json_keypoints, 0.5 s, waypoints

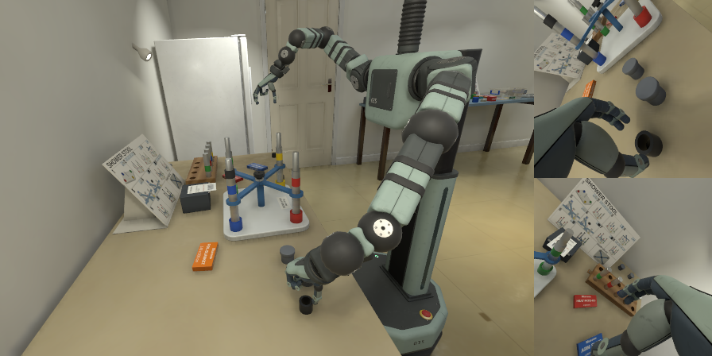R 476 -320 383, -1 0 -100, 97 -26 -1, 64, tips 12 0 105, 20 77 105, 5 77 106, -9 34 55. L 531 426 55, -1 -1 -100, -46 89 0, 45, tips 13 -10 104, 20 -68 105, 6 -68 105, -8 -34 55. Base. Camera 665 840 521, -14 -91 -40, -98 17 -5
{"right": {"points": [477.4, -319.7, 502.6, 435.1, -309.2, 383.1, 516.7, -331.0, 382.1], "thumb": [12.5, 0.4, 104.6], "index": [19.6, 77.5, 105.5], "middle": [5.0, 77.5, 105.5], "ring": [-8.6, 33.9, 55.2]}, "left": {"points": [531.9, 426.5, 174.8, 516.0, 454.6, 54.8, 546.0, 397.0, 54.9], "thumb": [12.7, -10.5, 104.0], "index": [20.4, -67.9, 104.9], "middle": [5.7, -68.3, 105.0], "ring": [-8.1, -33.6, 55.0]}, "base": [0.0, 0.0, 0.000]}

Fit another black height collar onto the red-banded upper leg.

{"right": {"points": [477.4, -319.6, 502.6, 435.0, -309.1, 383.0, 516.8, -330.9, 382.1], "thumb": [12.5, 0.5, 104.6], "index": [19.6, 77.1, 105.4], "middle": [4.9, 77.7, 105.5], "ring": [-8.5, 33.7, 55.0]}, "left": {"points": [528.0, 429.0, 151.1, 512.0, 457.3, 31.1, 542.2, 399.4, 31.2], "thumb": [12.8, -10.3, 104.0], "index": [20.4, -68.0, 104.9], "middle": [5.7, -68.3, 104.9], "ring": [-8.1, -33.5, 54.5]}}
